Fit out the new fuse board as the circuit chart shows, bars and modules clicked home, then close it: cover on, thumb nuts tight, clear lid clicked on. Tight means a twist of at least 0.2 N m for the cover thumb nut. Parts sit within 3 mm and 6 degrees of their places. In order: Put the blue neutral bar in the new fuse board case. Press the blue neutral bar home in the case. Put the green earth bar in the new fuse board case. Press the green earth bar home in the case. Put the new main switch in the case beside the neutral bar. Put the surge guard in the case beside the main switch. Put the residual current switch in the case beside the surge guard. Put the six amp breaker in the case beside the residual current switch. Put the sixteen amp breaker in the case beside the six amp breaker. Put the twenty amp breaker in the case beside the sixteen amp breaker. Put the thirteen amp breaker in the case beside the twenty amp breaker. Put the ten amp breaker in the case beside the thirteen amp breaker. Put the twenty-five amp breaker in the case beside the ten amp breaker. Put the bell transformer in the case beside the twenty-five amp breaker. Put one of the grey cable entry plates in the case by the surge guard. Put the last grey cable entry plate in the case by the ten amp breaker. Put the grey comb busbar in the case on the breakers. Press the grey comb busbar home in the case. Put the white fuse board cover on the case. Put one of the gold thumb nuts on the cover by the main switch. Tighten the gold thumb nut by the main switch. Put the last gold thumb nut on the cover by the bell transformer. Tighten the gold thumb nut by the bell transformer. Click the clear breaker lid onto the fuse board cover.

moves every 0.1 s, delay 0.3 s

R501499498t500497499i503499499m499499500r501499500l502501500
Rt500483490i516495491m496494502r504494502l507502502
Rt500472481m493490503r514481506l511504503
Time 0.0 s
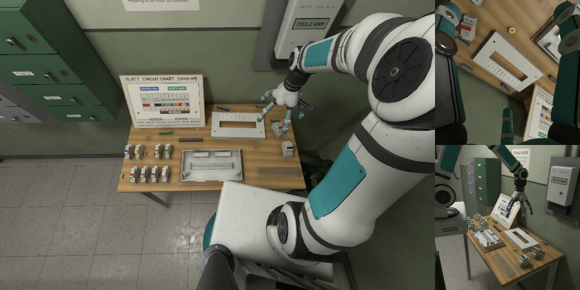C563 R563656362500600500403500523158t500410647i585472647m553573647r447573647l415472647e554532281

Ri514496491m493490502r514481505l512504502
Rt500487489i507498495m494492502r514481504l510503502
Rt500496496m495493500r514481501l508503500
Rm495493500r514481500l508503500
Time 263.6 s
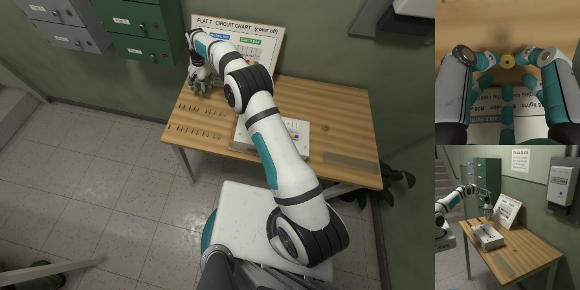C563 R480678417500600500471500596041t500471647i528491647m517523647r483523646l472491647e518586327

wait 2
R500504498
R500509498
R500513498
R501513499
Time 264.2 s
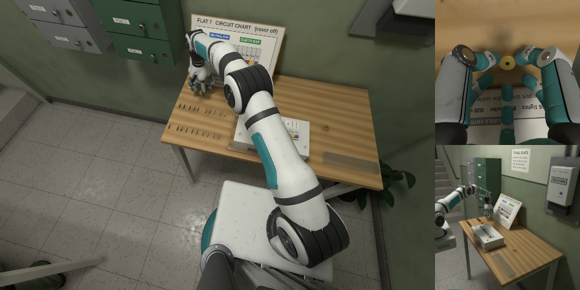C563 R480679417500600500471500596041t500471647i528491647m517523647r483523646l472491647e518586327

R501512499
R501507499
R501503498
R501500498
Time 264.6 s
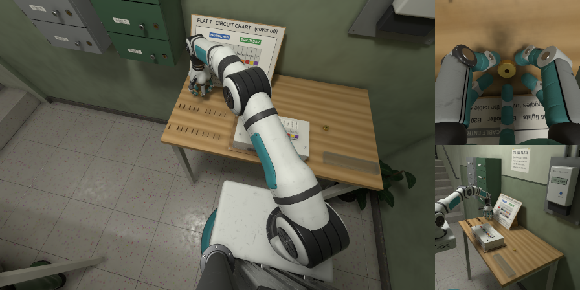C563 R480684417500600500471500596041t500471647i528491647m517523647r483523646l472491647e518589328

hold
hold
hold
hold
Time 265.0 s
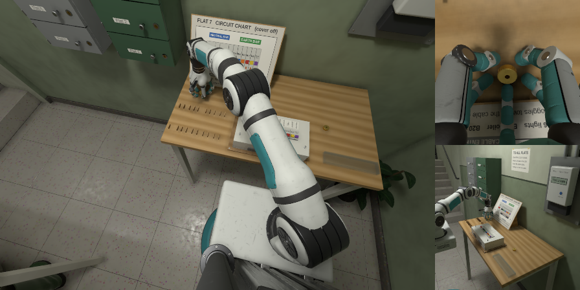C563 R480687417500600500471500596041t500471647i528491647m517523647r483523646l472491647e518590328

Rt500504500i496501500m497496500r502498501l504501500
Rt500508500i493502500m495493500r504495501l508503500
Rt500510500i490503500r506492500l510503500
Rt500506499i494502499m496495499r504495499l506502499
Rt500505499i494502499m496495499r504495499l506502499
Rt500503499i496501498m497496498r503497498l504502498
Rt500508496i489503494m493490494r507491494l511504494
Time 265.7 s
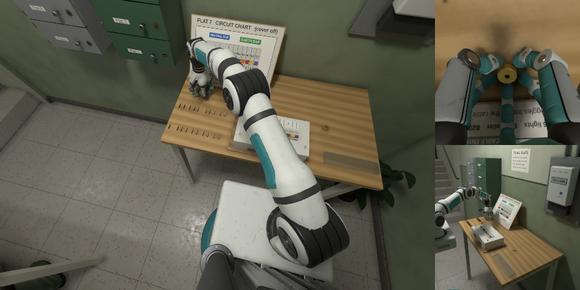C563 R480687417500600500471500596029t500478647i522493647m513518647r486519647l478493647e518590328

Rt500513493i482506489m489485489r511485489l518506489
Rt500514492i480507488m487483487r512483488l521506487
Rr512484489l520505488
Ri481506489m488484488r512485489
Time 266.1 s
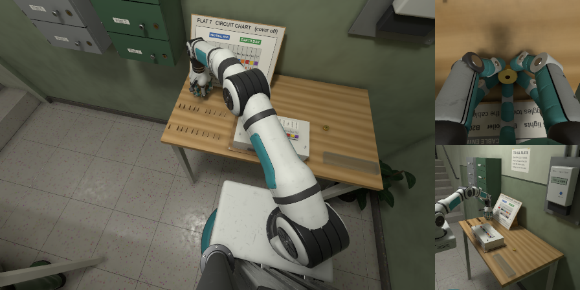C563 R480687417500600500471500596021t500482646i518494646m511515647r489515646l482494646e518590328

hold
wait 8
R502489496500498500500
R504480493500495500500t500514492i481505489m487485489l520504489
R509477485500491500500
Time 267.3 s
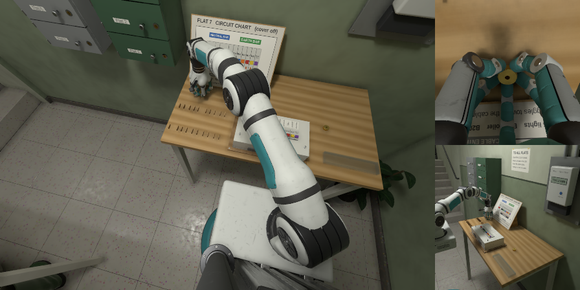C563 R480687417500600500471500596018t500483646i517495646m511514646r489514645l483495646e518590328

R515481476500487500500
R519484470500484500500
R521487466500483500500
R522488465500482500500
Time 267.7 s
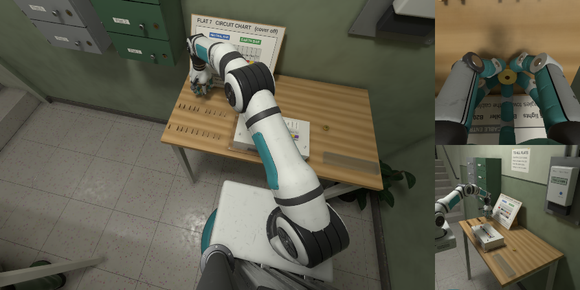C563 R481681414500600500464500593018t500483646i517495646m510514646r489514645l483495646e519582325

R521488465499482500500m488485489r513486490l520504488
R521489465499483499500
R522489466500483499500
R522488466500482500500
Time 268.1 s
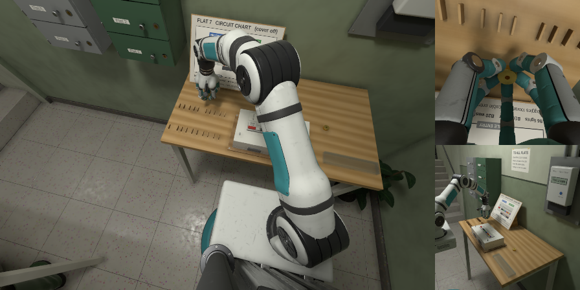C563 R490675400499600501441499581018t500483646i517494646m510514646r489514645l483495646e524563317

R522488465499482500500
R521489465499483500500
R521489465500483500500
R521489465500483499500
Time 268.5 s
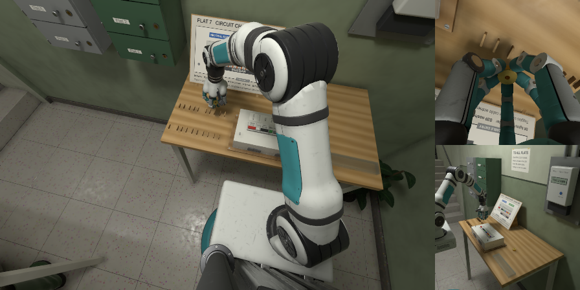C563 R499671386500600501422499562018t500483646i517494646m510514646r489514646l483495646e530550306

R522489465499483499500
R522489466499482500500
R522489466500482500500
R521489465500483500500
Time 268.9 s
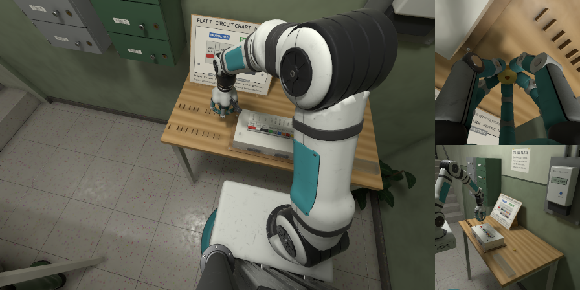C563 R508666370500600501408499540018t500483646i517494646m510514646r489514646l483495646e535540294

R521490466500483499500
R518494471499486499500i481505489l520503488
R514498477499489500500
R509502486499492500500
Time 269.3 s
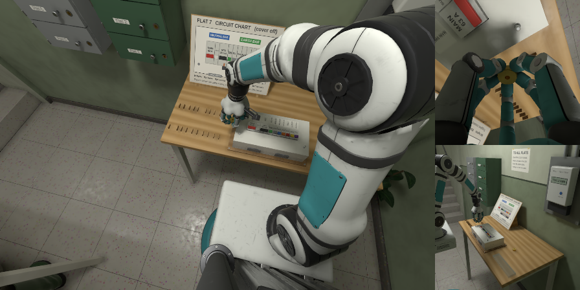C563 R517662356499600501401499513018t500483646i517494646m510514646r489514646l483495646e541533281

R504505493500495500500
R502504498
R501501499500499500500
hold
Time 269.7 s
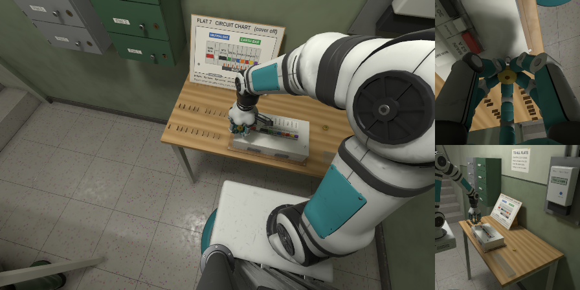C563 R523661346500600500400500495018t500483646i517494646m510514646r489514646l483494646e544530273

hold
hold
hold
R501499500
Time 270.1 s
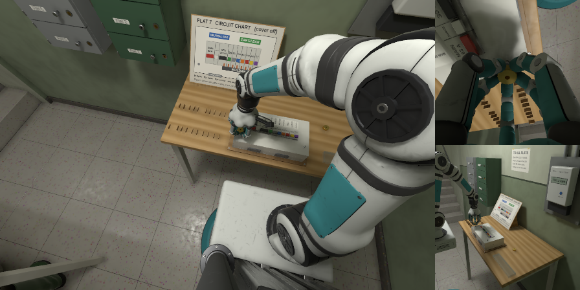C563 R523662345500600500400500493018t500483646i517494646m510514646r489514646l483494646e544530274

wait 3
R501501499
R501503499
R501504498
R501505499
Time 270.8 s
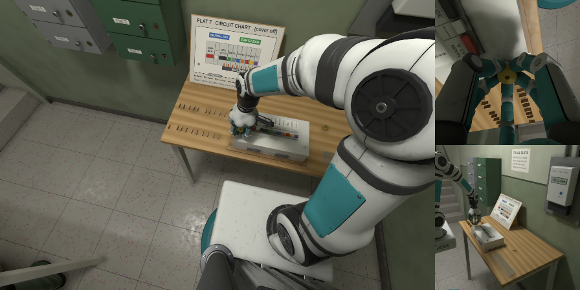C563 R523663346500600500400500493018t500483646i517494646m510514646r489514646l483494646e544530274

R500505499i481504489m489485489r514487489l521502488
R500504499
R501504499
R501505499
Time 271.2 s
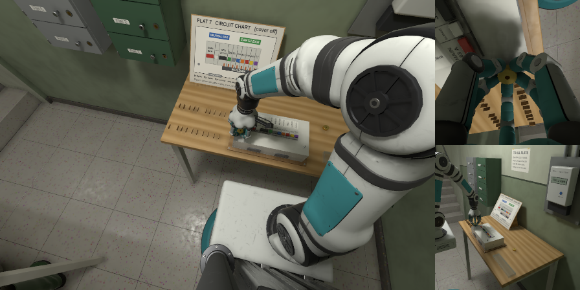C563 R523665345500600500400500493018t500483646i517494646m510514646r489514646l483494646e544531275

R501505499
R501504499
R501502498
R501499499
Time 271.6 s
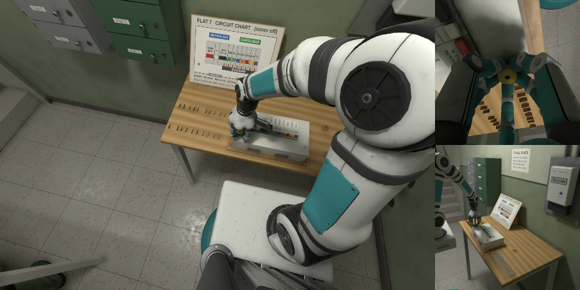C563 R523667346500600500400500493018t500483646i517494646m511513646r490514646l483494646e543531277

hold
hold
Rt500515491i482506489m488486490r512487490
hold
hold
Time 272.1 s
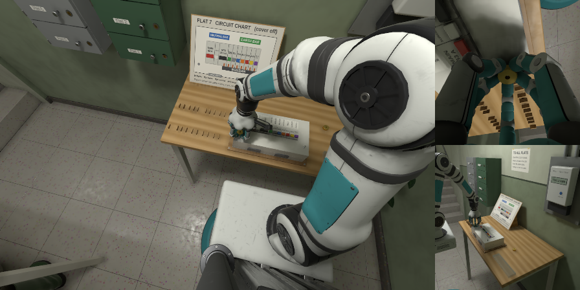C563 R523667346500600500400500493018t500483646i517494646m511513646r490514646l483494646e543531278

R501499498500508500500
R501499498500518500500t500520487i474508482m483479482r517480483l528505481
R501500498500528500500t500522485i472508480m482478480r518478480l530505478
R501499498500536500500m482477480
R501499498500544500500i472508480
R501499498500549500500
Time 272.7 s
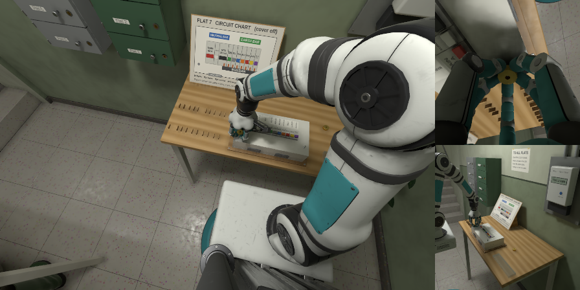C563 R523667345500600500401500511018t500483645i517494646m511513646r490514646l483494646e543531277

R501499498500551500500
R501499498500551500500
R501499499500551500500
R500499499500551501500
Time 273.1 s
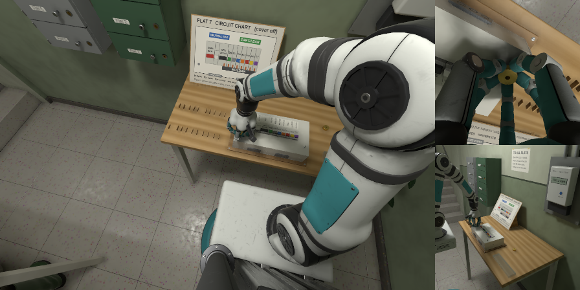C563 R523668345500600500430500572018t500483645i517495645m511513646r490514645l484495645e543531277

R500499498500551501500
R501499499500552500500
R501499499500552500500
R501499499500551500500
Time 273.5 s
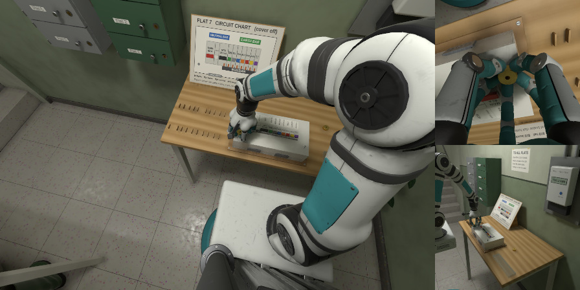C563 R523668345500600500500500600018t500483645i517495645m511513646r490514645l484495645e543531277

R501499499500551500500
R500499499500551500500
R501499499500551501500
R501499499500551501500
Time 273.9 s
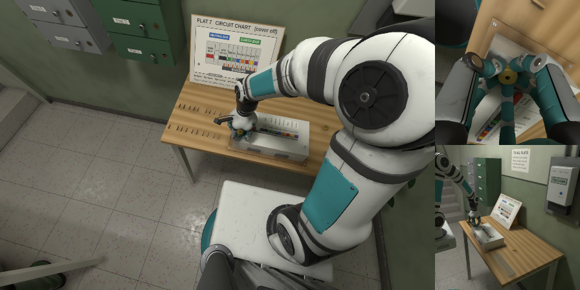C563 R523668345500600500571500571018t500483645i517494645m511513646r490514645l484495645e543531278

R501499499500551500500m481478480r518479481l530504479
R501499499500551500500
R501499499500552500500
R501499499500552500500
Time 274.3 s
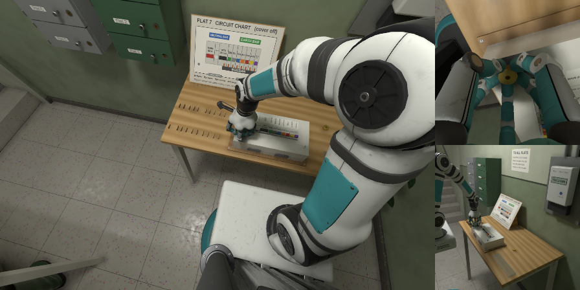C563 R523668345500600500600500501018t500483645i517494645m511513646r490514645l484495645e543531278

R501499499500547500500
R501498499500532500500
R501498499500517500500
hold
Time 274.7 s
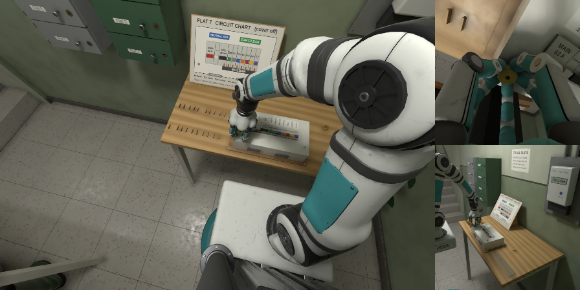C563 R523668345500600500572500430018t500483645i517495645m511513646r490514645l484495645e543531278

hold
Rt500521486i473507481m482479481r517480482l528505480
R501499499t500511494i486504492m490489492r509490493l515502492
R501499499500499500500t500499500i499500500m500499500r501500500l501500500
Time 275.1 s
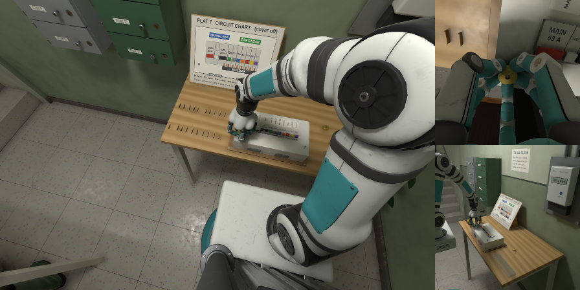C563 R523668345500600500554500416018t500483645i517495645m511513646r490514645l484495645e543531278

R501499499500496500500i501500500m501500500r500501500l499500500
R501499499501490500500m500501500
R501499499501478500500t500500499i500500499m500500499r500500499l500500499
R501500498500466500500t500499499i501500499m501501499r500501499l500500499
R501500498500457500500t500495500i505498500m504504500r498504500l495498500
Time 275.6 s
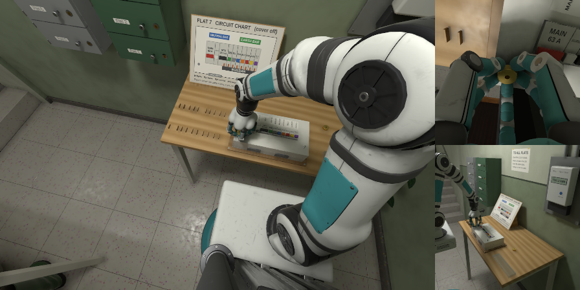C563 R523668346500600500558500418022t500481646i519494646m512515646r488515646l482494646e543531278

R501499499500451500500t500494500i506498500m505506500r497506500l494498500
R500499499500449500500t500494501i505498501m503505501r497505501
R500499499500449500500t500497501i502499501l497499501
R501499499500449500500
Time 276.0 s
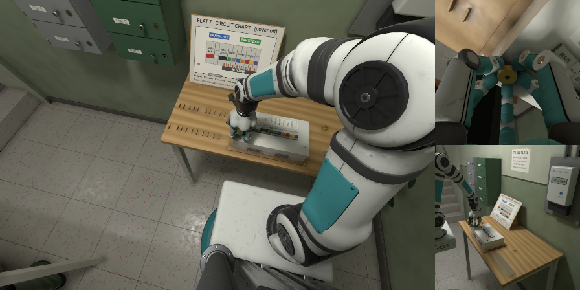C563 R523668345500600500592500461027t500478646i521493646m513517646r487517646l479493646e543531277

R501499499500449500500
R501499499500449500500
R501499499500449500500
R501499499500449500500
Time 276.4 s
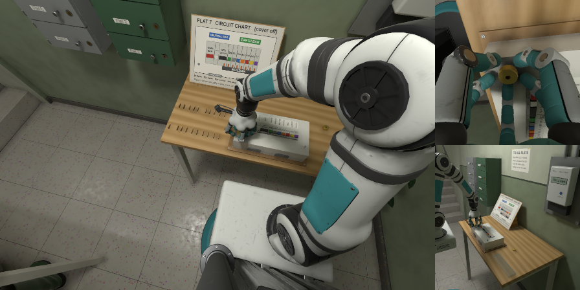C563 R523668345500600500593500537036t500473647i525492647m516521647r485521646l475492647e543531277

R501499499500449500500
R501499499500449500500
R500500499500449500500
R500500499500449500500
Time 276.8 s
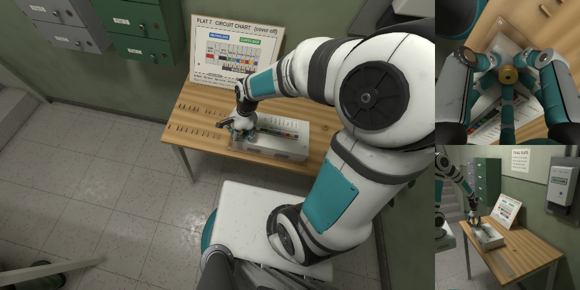C563 R523668345500600500540500592036t500474647i525492647m516521647r485521646l475492647e543531277

R501499499500448500500
R501499499500448500500
R501499500500449500500
R501499500500449500500
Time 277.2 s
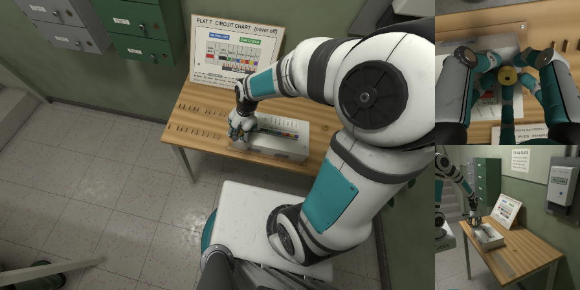C563 R523668345500600500464500593036t500474647i525492647m515521647r485521646l475492647e543531278

R501499499501449500500
R501499499501449500500
R500499499500449500500
R500499499500449500500
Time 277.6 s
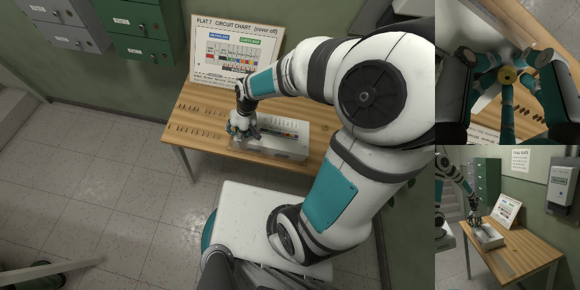C563 R523668345500600500409500541036t500474647i525492647m515521647r485521646l475492647e543531278

R501499499500449500500
R501499499501449500500
R501499499501449500500
R501499499500449500500
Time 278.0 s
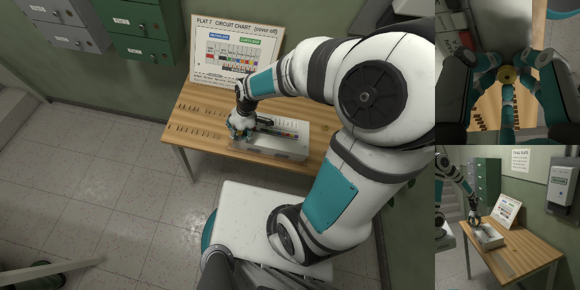C563 R523668345500600500406500465036t500474647i525492647m515521647r485521646l475492647e543531278

R501499499500449500500
R501499499500450500500
R501499499500464500500
R500500499500485500500
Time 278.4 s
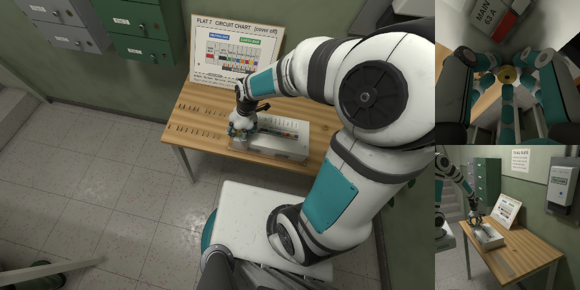C563 R523668345500600500458500409036t500474647i525492647m515521647r485521646l475492647e543531278

hold
R501499499501500500500
hold
Rt500501500m499500500l501500500
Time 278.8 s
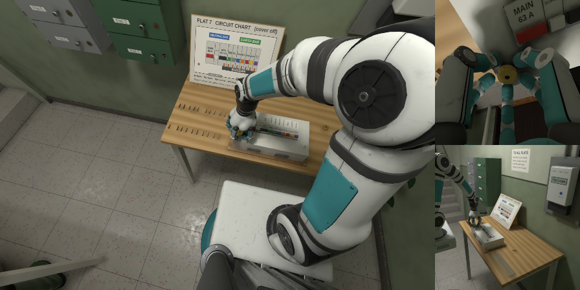C563 R523668345500600500499500400036t500474647i525492647m516521647r485521646l475492647e543531278

Rt500504500i496501500m497497500r502497500l504502500
R501499499500501500500t500507500i493502500m497496500r504494500l505502500
R501499499500503500500t500505500i495502500m497496500l505502500
R500499499500505500500t500505500i495502500m497496500l505502500
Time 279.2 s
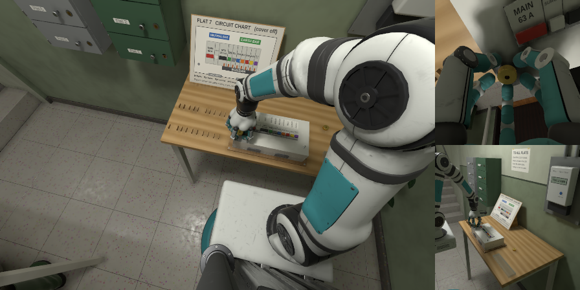C563 R523668345500600500499500400036t500474647i525492647m515521647r485521646l475492647e543531277

R500499499500513500500t500505500i495502500m497496500r503496500l505502500
R501499499500525500500t500502499i497501499m499498499r501498499l503501499
R501500499500537500500t500508495i487504492m493490493r508490493l513503492
R501500499500546501500t500514491i479507486m488483487r512483487l521505486
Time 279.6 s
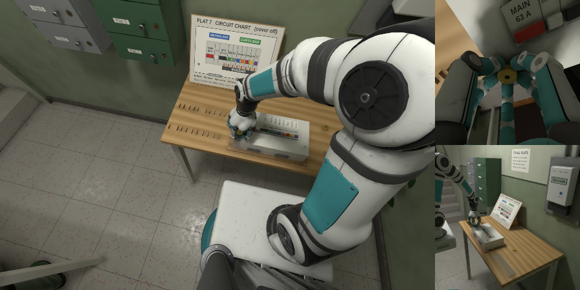C563 R523668345500600500492500400023t500480647i519494647m512516647r488516647l481494647e543531277

R501499499500550501500t500516490i477508484m486482485r514481485l524506484
R501498499500551500500t500519488i473509480m484479482r516478481l527506481
R501498499500551500500t500520487i471509479m483478481r517477480l529506479
R501498499500551500500
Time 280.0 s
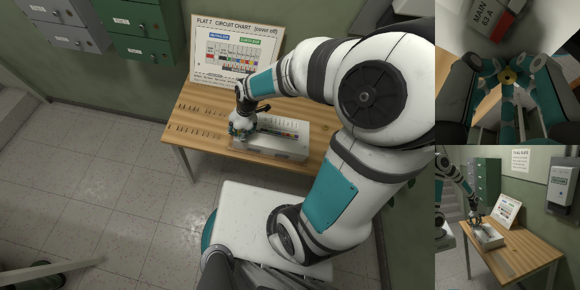C563 R523668345500600500437500422019t500482646i517495646m511514645r490514645l483496646e543531278

R501497498500551500500
R501497498500551500500m482479481l529505480
R501498498500552500500
R501497498500552500500
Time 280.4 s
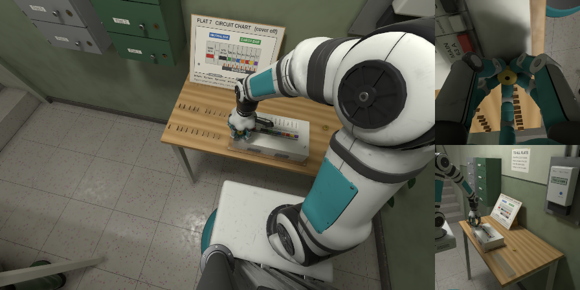C563 R523668345500600500401500488018t500483645i517495645m510513645r490513645l483496645e543531278

R501497499500547500500
R501498499500534501500
R501497498500522501500
R501497498500517500500t500516490i476506484m485483486r515481484l525503484
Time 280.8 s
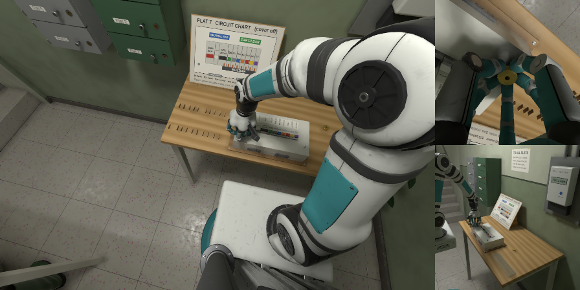C563 R523668345500600500421500561018t500483645i517496645m510514645r490513645l483496645e543531277

R501497498500517500500t500515491i477505485m486484487r515483485l523502485
R501497498500517500500t500517490i474506483m484482485r516480483l526503483
R501498498500518500500t500520487i471507479m483479481r518477479l529504479
R501498498500530500500r518477480
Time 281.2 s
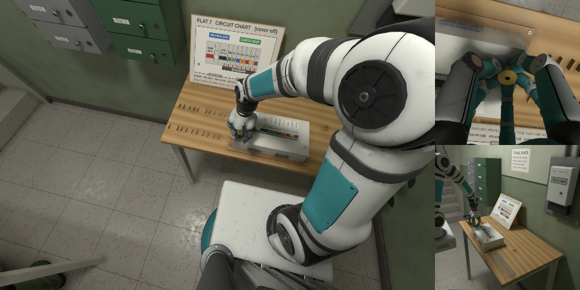C563 R523668345500600500447500585018t500483645i517496646m510514645r490513645l483496645e543531277

R501497498500543500500
R501497498500550500500r518478480l529504480
R501497498500551500500
R501497498500551500500
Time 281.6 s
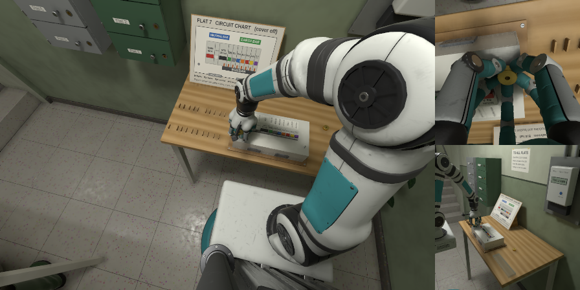C563 R523668345500600500484500599018t500483645i517495646m510514645r490513645l483496645e543531278

R501497498500551501500
R501497498500552501500
R500497498500552500500
R500497498500551500500i470506479m482480482l529503480
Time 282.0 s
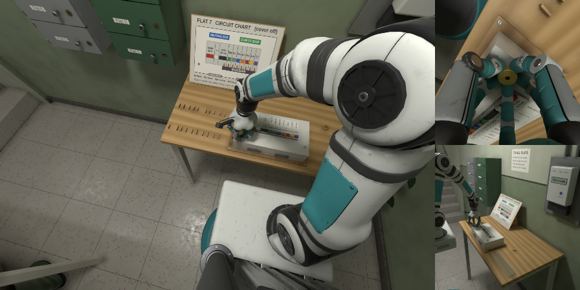C563 R523668345500600500558500582018t500483645i517495646m510514645r490513645l483496645e543531278

R501497498500551500500
R501497499500551500500
R500497499500551500500
R500497499500552500500
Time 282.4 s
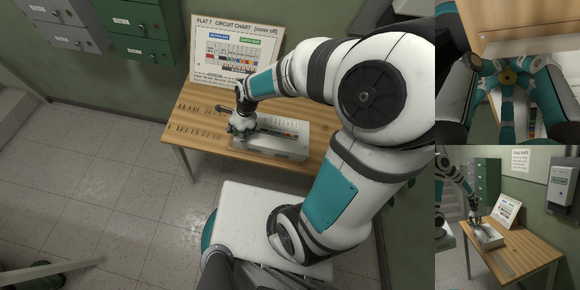C563 R523668345500600500598500517018t500483645i517495646m510514645r490513645l483496645e543531278

R500497499500552500500
R500497499500546500500
R501497499501529500500
R501497499501514500500
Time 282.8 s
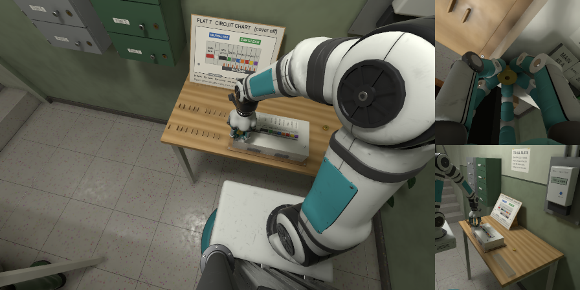C563 R523668345500600500582500443018t500483645i517495646m510514645r490513645l483495645e543531278

R501497499500505500500t500516490i474505483m484485486r516482484l525501484
Rt500513492i478503486m486488490r514485488l522499488
Rt500514492
Rm487488490
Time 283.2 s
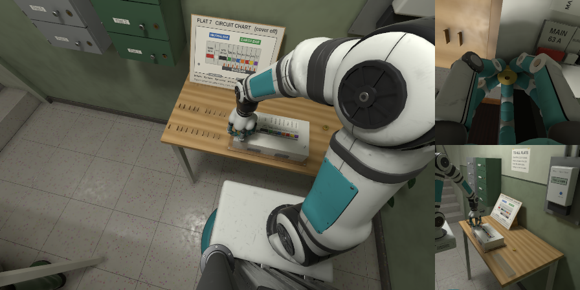C563 R523668345500600500554500416018t500483645i517495646m510514645r490513645l483495645e543531278

R500497499
hold
R500496499i477503485m487487489r514485487l523501486
R500495499i478503486m487488490l522501487
Rt500516491i476504485m486486489r515484487l523501486
Rt500518489i473505482m485484486r516482484l526502483
Rt500520487i471505479m483481483r518479481l529503480
R501499499t500521487i470506478m482480482r519478480l530504479
hold
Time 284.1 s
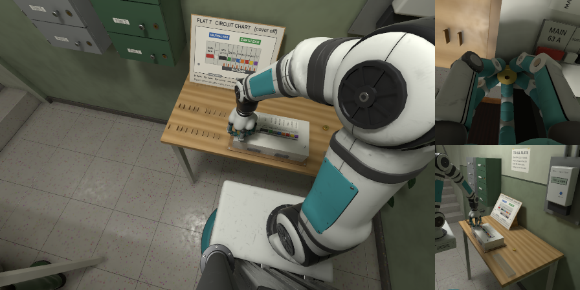C563 R523668345500600500554500416018t500482646i517495646m510514645r490513645l483494646e543531277

Rm483481483
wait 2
R500497499t500512493i482503489m490489491r511488490l518502490
R500496499500499500500t500501499i498500499m499499499r501499499l502500499
R500496499500495500500t500499500i501500500m500501500r500501500l499500500
R500496499500490500500
R500497499500478500500t500499499m500500499r500500499l500500499
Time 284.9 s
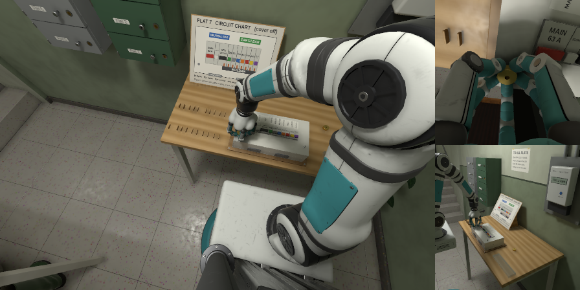C563 R523668345500600500554500416018t500482645i517495646m510513645r490513645l483494646e543531278

R500498498500466500500i500499499m500500499r500500499l499499499
R500499498500457500500t500496500i503498499m502502499r498503499l496498500
R501499499500452500500t500494501i505497500m504504500r497506500l494498501
R501499499500449501500t500495501i505498500m505505500r497506501
